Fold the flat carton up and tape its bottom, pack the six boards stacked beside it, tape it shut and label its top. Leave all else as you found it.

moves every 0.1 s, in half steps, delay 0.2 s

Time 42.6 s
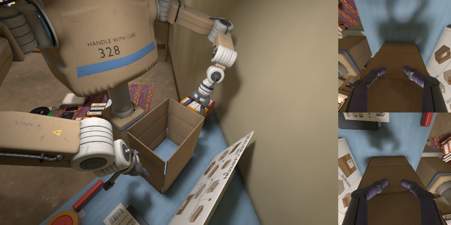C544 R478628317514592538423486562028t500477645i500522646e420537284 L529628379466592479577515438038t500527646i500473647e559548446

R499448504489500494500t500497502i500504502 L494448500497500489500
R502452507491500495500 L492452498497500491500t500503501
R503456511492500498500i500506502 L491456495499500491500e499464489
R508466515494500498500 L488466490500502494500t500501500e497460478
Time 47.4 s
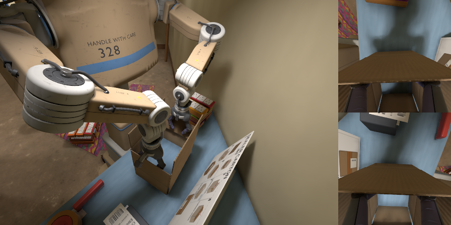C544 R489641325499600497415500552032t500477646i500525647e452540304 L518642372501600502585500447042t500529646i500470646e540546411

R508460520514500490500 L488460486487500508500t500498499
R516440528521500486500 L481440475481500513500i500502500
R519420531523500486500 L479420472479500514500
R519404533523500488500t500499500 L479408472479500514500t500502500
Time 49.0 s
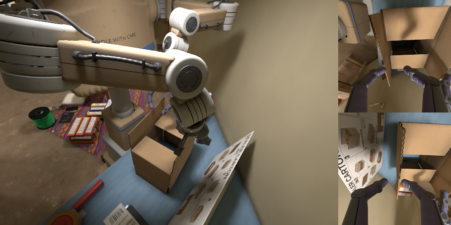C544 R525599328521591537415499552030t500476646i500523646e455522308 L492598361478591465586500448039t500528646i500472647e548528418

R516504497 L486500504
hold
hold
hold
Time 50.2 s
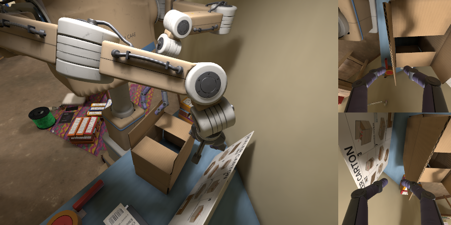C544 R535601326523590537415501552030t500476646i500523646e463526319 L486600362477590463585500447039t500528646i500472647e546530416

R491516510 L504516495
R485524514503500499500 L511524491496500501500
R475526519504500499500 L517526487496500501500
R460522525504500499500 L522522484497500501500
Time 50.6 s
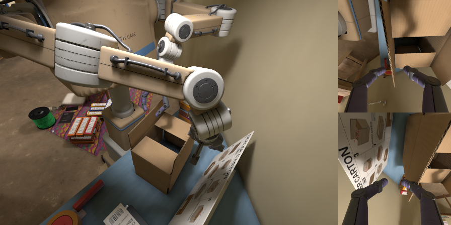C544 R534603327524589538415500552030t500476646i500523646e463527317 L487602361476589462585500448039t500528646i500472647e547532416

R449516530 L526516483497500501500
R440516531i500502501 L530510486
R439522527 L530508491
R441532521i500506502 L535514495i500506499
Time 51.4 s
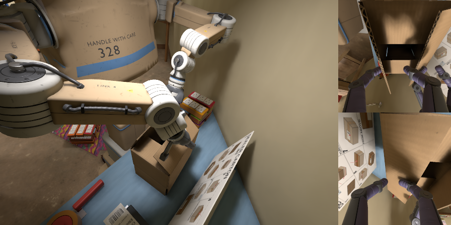C544 R515615336525588540415501553024t500476646i500517645e446535298 L500611356475588460585501448048t500528646i500464647e551540424

R482528496i500514503 L531550502i500516498
R489518496i500514503 L520542502i500516497
R494510500 L510530501
L504518501i500511498
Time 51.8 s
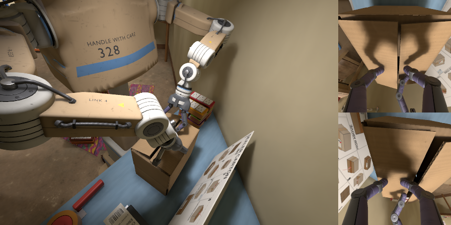C544 R510621335525588540415500553029t500476646i500522646e442540295 L507620355475588460585501448042t500528646i500470647e553546428

Ri500507502 L499510502t500501501
R497500501500500500500i500503501 Li500503500
Ri500501501 Li500500501
Ri500499500 Lt500502501i500498501
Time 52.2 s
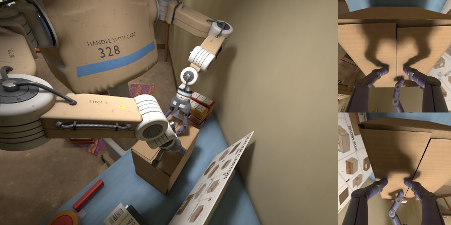C544 R510622335525588540415500552037t500476646i500530648e442540295 L508623355475588459585500448031t500527645i500480645e553548428

Ri500498500 Li500497501
R496498499t500492501i500506500 Lt500503501i500495501
R490492493497500501500t500491500i500507499 Li500494502
R480482483495500503500i500508499 Lt500504501i500492502
R465468472492500504500i500501499 Lt500505502i500491503
R450462459490500505500i500498499 Li500490503
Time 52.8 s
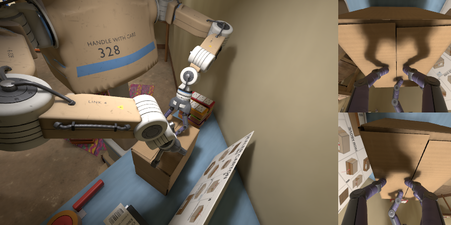C544 R509622334524589540415500552045t500471646i500532648e442540295 L508623355476588459585499448030t500526645i500479645e553548428

R434468450487500508500 Lt500506502i500489503
R425480445486500510500i500497500 L497506503i500489502
R420500443486498510500 Lt500507501i500488502
R418516442486498510500i500499500 Li500488502
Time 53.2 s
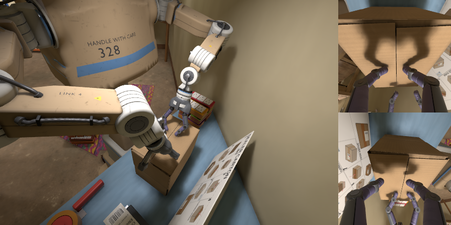C544 R499616325521592533415501553050t500468646i500534646e434533289 L508623355476588459585499448032t500526646i500477646e553548428

R416524448486500510500e453492483 Lt500507501i500488502
R416530454486500510500 Lt500506501
R414536466487500508500 Li500489502
R411542476487502508500 Li500489502
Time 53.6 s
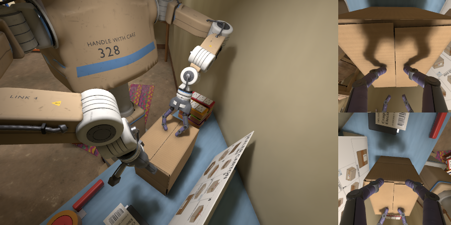C544 R481619312514596523415500552048t500467646i500532646e422531284 L508623355476588459585499448038t500528646i500474646e553548429

R409548488487504508500
R409550494487502508500
R410552499489502509500
R410554499489504509500
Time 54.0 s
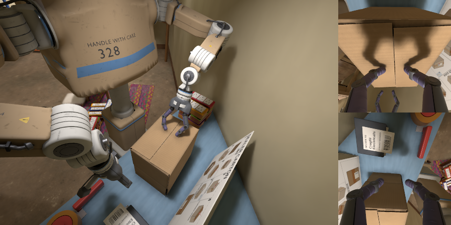C544 R464627306509599514415500553048t500467646i500532646e410534282 L508623355476588459585499448040t500529646i500472646e553548429

R413554497489504507500
R415556498490502505500 Li500490503
R423556497492502504500
R436552496495500503500e473518506
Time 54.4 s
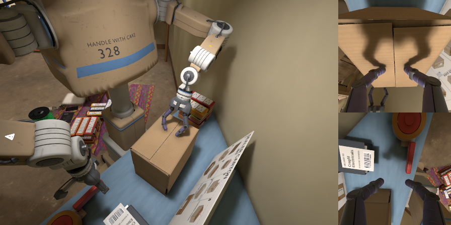C544 R441641304503600505417500556048t500467646i500532646e399541281 L508623355476588459585499448041t500529646i500472646e553548429

R457540497e481516507
R474526496497500501500e486514504 Lt500503501
R487512500 Lt500502501
Li500492502
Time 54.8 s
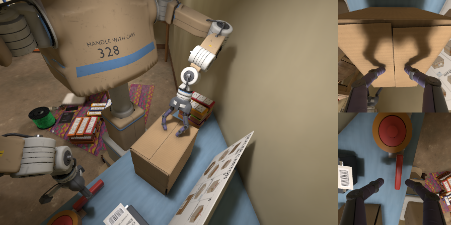C544 R427653302500600501417500556048t500467646i500532646e391546283 L508623355476588459585500448043t500530646i500471647e553548429

hold
Lt500502501
Lt500501501
Li500493502
R502496501
R506496502 Lt500501500
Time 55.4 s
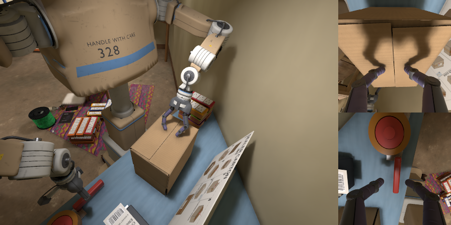C544 R426655302500600500417500556048t500467646i500532646e391547283 L508623355476588459585500448042t500530647i500471647e553548429

Li500494502
hold
hold
R499510502 Lt500500499i500495502
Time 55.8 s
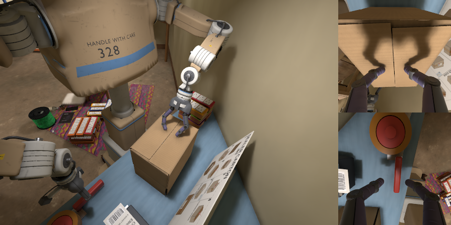C544 R426654302500600500417500556048t500467646i500532646e391547283 L508623355476588459585500448042t500530647i500470647e553548429

R500522500500502500500
R498534499
R500542500 Lt500499500i500495501
R500544500498502499500 Li500496501
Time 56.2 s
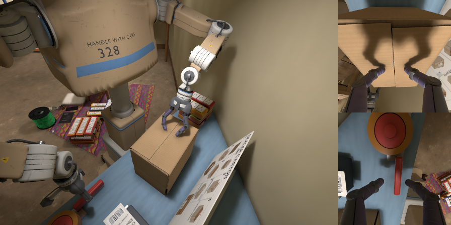C544 R427658302500600500418500557048t500467646i500532646e392548283 L508623355475588459585500448043t500530646i500471647e553548429

R499540502e505534510
R499534502 Lt500499501
R499528502
R499518502 Li500498502
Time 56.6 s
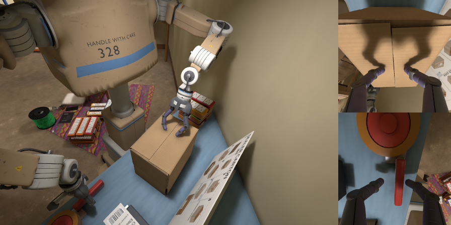C544 R426668302500600500418500558048t500467646i500532646e394555285 L508623355475588459585500448043t500529646i500470647e553548429

R499512504 Lt500499500
hold
Lt500498500i500498501
hold
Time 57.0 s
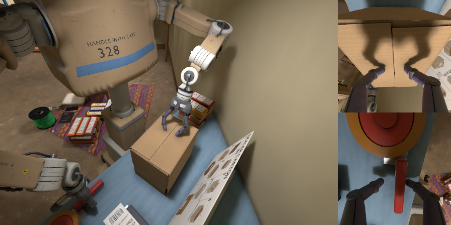C544 R426672302500600500418500557048t500467646i500532646e396558286 L508623355475588459585500448042t500529646i500471647e553548429

Li500499501
Rt500505500i500495500
hold
R498498499 Li500500501
Rt500505500i500501500
Lt500497499i500501501
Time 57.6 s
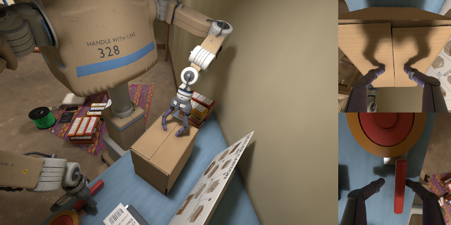C544 R426672302500600500418500557042t500471646i500530646e396558286 L508623355475588459585500448042t500529647i500470647e553548429

Rt500504500
Rt500504500
Rt500504500
Rt500504500 Li500501501
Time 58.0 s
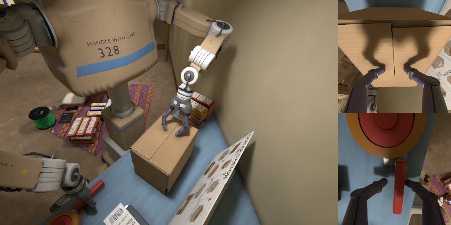C544 R426673301500600500418500558038t500476646i500530646e395558286 L508623355475588459585500448041t500528646i500471647e553548429

Rt500504500
Rt500504500 Lt500499500
Rt500504500 Li500502500
Rt500504500
Rt500504500
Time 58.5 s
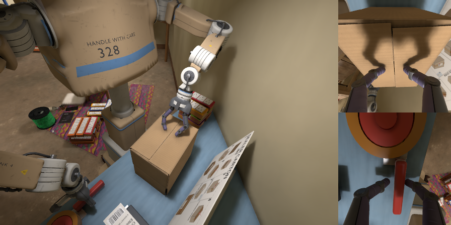C544 R426672301500600500418500557032t500482646i500530646e395558286 L508623355475588459585500448040t500528646i500471647e553548429

Rt500504500 Lt500499500
Rt500504500
Rt500504500 Li500502501
Rt500504500
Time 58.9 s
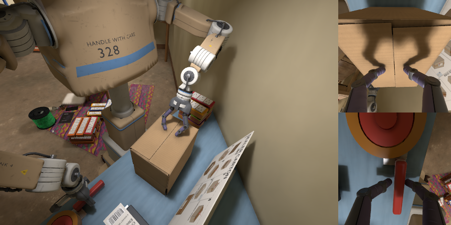C544 R426673301500600500418500557027t500487646i500530646e395558286 L508623355475588459585500448040t500528646i500471646e553548429

Rt500504500
Rt500504500 Lt500499500i500502501
Rt500501500i500499500
Rt500506497i500489498
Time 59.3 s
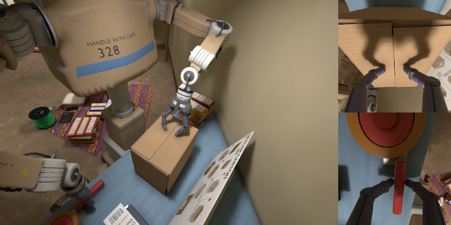C544 R426672301500600500418500557022t500492646i500530646e395558286 L508623355475588459585500448040t500528646i500472646e553548429

Rt500514492i500474492 Li500502501
Rt500523485i500461483 Lt500499500
Rt500524485i500461482
Rt500524485 Li500502501
hold
R497496501 Lt500499500
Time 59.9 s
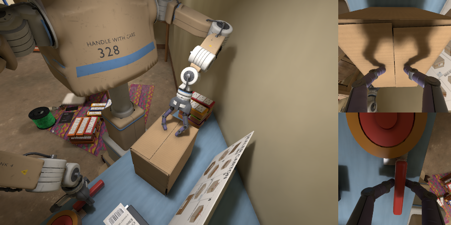C544 R426673301500600500418500558015t500495644i500527646e396558286 L508623355475588459585500448040t500529646i500472647e553548429

R498494499
R498488499497500503500
R498478499492500506500
R497460495486500510500
R493442489481500513500
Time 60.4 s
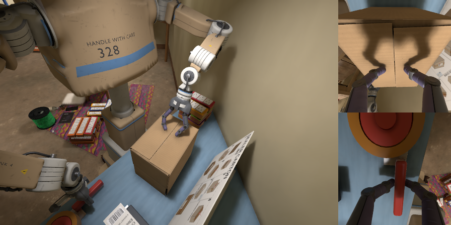C544 R426671301498600498418500557015t500495645i500527646e396558286 L508623355475588459585500448040t500529646i500472647e553548429

R491424482476500515500
R491408476474500517500
R493400470476500517500
R496398467479500514500e547442490
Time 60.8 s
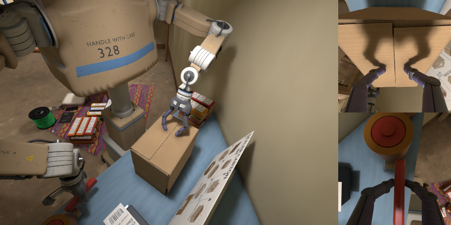C544 R424658297489598484418500557016t500494645i500526646e399554284 L508623355475588459585500448040t500529646i500472647e553548429

R498396466484500512500e551418493
R502396467488500511500e544402495
R511396472491500508500e535394503 Li500501501
R519396479e520398509
